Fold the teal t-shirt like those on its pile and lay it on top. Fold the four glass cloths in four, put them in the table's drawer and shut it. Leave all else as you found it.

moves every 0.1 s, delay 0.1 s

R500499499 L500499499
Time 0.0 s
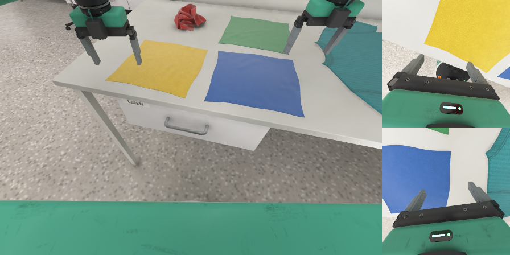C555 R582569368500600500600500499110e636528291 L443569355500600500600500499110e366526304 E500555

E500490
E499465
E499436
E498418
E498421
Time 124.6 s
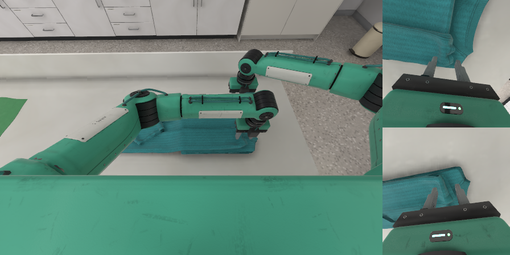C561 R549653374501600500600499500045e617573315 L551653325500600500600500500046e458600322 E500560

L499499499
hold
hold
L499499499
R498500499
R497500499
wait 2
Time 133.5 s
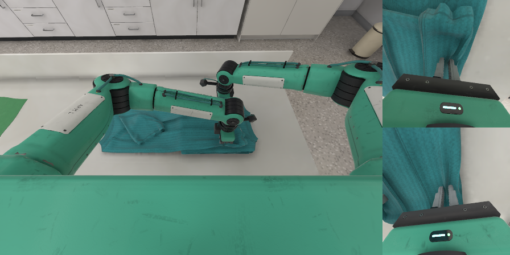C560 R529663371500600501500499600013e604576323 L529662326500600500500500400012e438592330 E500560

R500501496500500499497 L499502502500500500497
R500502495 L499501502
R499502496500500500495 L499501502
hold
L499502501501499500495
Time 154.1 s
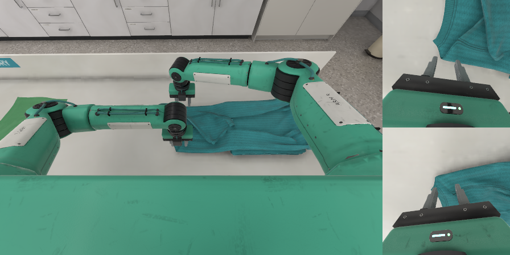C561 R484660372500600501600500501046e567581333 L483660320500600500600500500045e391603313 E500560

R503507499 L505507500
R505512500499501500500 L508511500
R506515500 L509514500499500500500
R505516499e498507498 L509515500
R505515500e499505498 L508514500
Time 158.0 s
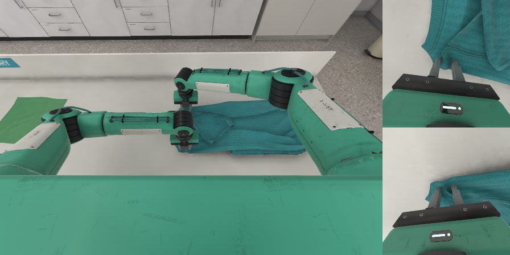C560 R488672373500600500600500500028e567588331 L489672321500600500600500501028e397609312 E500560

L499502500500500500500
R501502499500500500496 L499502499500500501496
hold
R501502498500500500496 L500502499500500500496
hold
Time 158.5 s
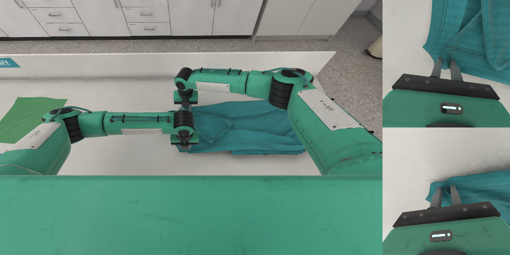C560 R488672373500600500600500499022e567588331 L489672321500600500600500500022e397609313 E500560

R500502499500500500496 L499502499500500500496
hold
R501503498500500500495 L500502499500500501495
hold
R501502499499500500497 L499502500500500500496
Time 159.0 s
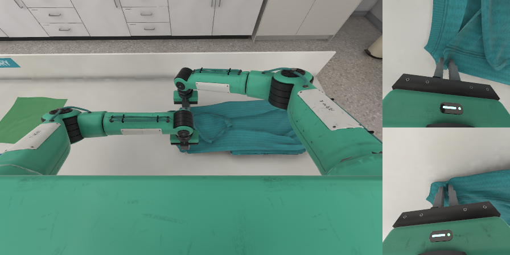C560 R488672373500600500600500499012e567588331 L489672321500600499600500500013e397609312 E500560

hold
R501502498500500500497 L500502499500500501495
L500502499
R501503499
hold
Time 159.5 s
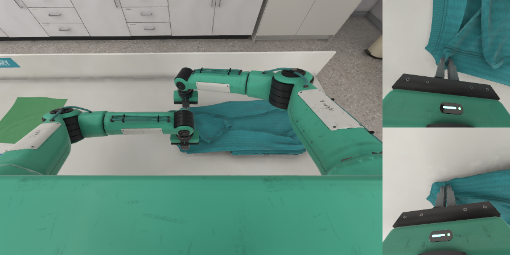C560 R488672372500600500600500500004e567588331 L489672321500600499600500500008e397609313 E500560

hold
R501502499 L500502499500500500500
hold
hold
hold
hold
R501503498
hold
R501502499
hold
hold
hold
hold
R501503498
hold
hold
R501502499
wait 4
R501503498
hold
hold
R501502499
hold
hold
hold
R501503498
hold
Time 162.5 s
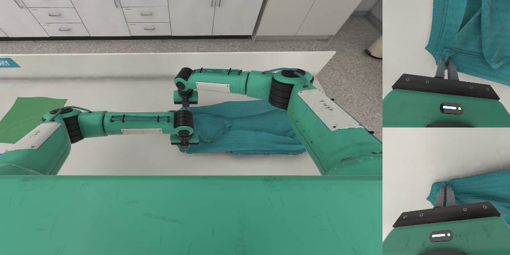C560 R488672373500600500600500500004e567588331 L489672321500600500600500500008e397609313 E500560

hold
R501502499
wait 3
R501503498
hold
hold
R501502499
hold
hold
R501503498
hold
hold
R501502499
hold
hold
R501503498
hold
hold
R501502499500500500507
hold
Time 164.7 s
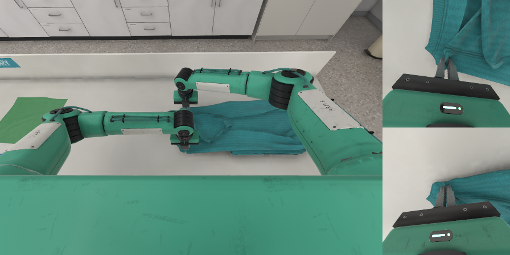C560 R488672373500600500600500500005e567588331 L489672321500600500600500500008e397609313 E500560

hold
hold
R501502498500500500507
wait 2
R501501499
R501501499499500500507
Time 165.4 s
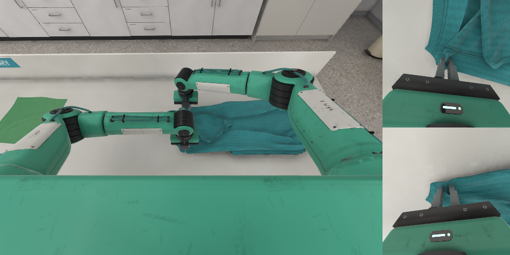C560 R488672372499600500600501500017e567588331 L489672321500600500600500500008e397609312 E500560

hold
R500501498500500500500
hold
R501501499500500500507
hold
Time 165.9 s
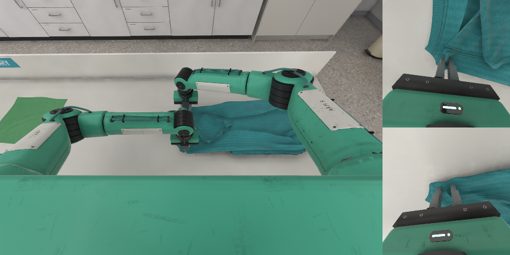C560 R488672372500600500600500500024e567588331 L489672321500600500600500500008e397609312 E500560

hold
hold
R501502499500500500508
R501501499
hold
hold
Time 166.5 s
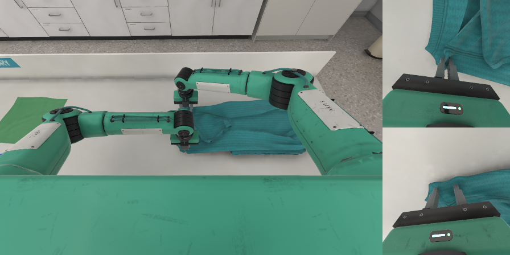C560 R488672372499600500600501500038e567588331 L489672321500600500600500500008e397609312 E500560

R501501499500500500507
hold
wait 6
R500497499
R500495499
R501494499
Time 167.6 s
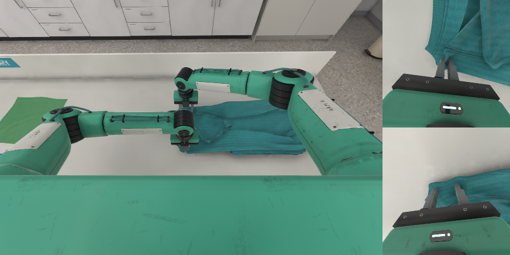C560 R488672372500600500600500500045e567588331 L489672321500600500600500500008e397609312 E500560

R501492498500499499503
R501493498
R501496498500500500507
R503498497
R504499496
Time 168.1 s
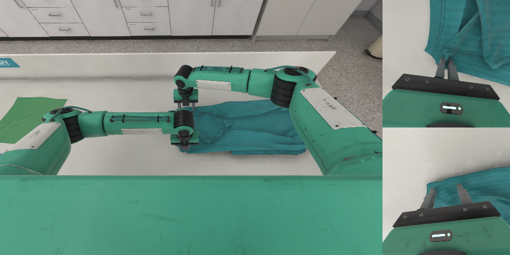C561 R488669372500600500600500500055e568586331 L489672321500600499600500500008e397609312 E500560

R503502497
R501505498
R500506499
R500505499
hold
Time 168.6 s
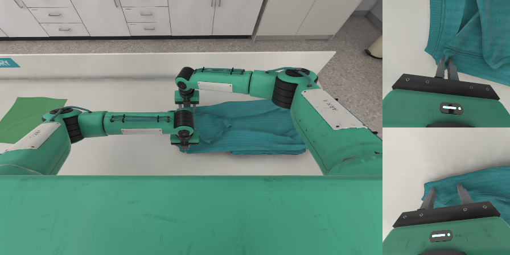C561 R489671371500600500600500500055e569587331 L489672321500600499600500500008e397609312 E500560

hold
hold
R500500499
R500502499
R500504499
R500504499
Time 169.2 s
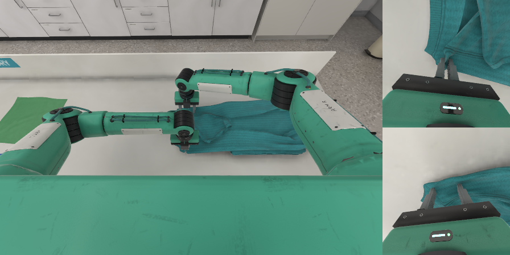C560 R489672371500600500600500500055e569588331 L489672321500600500600500500008e397609312 E500560

hold
R500504499
hold
hold
R501503499
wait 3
R500503499500500500495
hold
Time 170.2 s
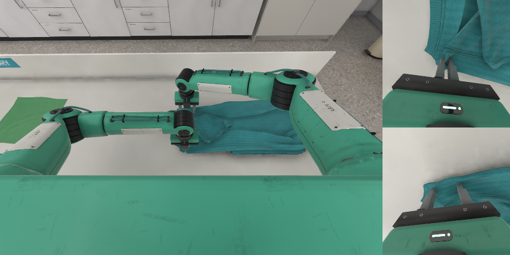C560 R489673371500600500600500500055e568588331 L489672321500600500600500500008e397609313 E500560

R501504498
hold
R501503498500500499496
hold
R501504499
hold
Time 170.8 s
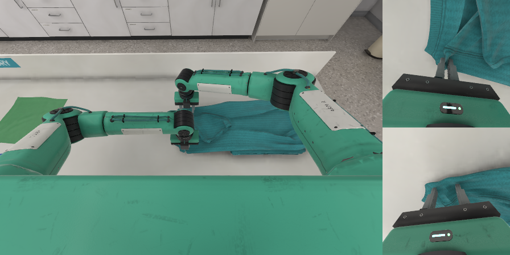C560 R489673371500600500600500500047e568588331 L489672321500600500600500500008e397609313 E500560

R501503498500500500495
hold
R501504499
hold
R501504498499500500495
hold
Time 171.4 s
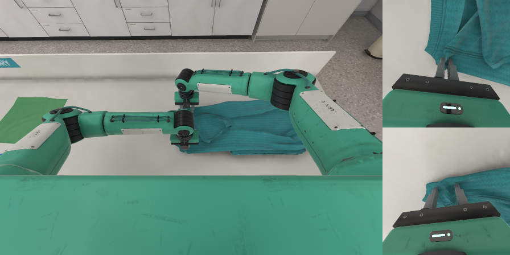C560 R489673371500600500600500500043e568588331 L489672321500600500600500500008e397609313 E500560

R501503499
hold
R501504498500500500495
hold
hold
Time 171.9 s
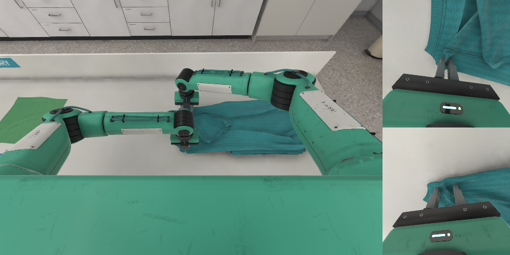C560 R489673371500600500600500500035e569589331 L489672321500600500600500500008e397609313 E500560

hold
R501503498500500499495
hold
R501504499
hold
R501503498500500500494
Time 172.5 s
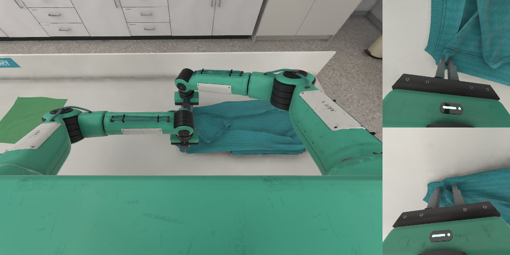C560 R489673371500600500600500500031e568588331 L489672321500600500600500500008e397609313 E500560

hold
R501504499
hold
R502504498499500500495
hold
R501503499
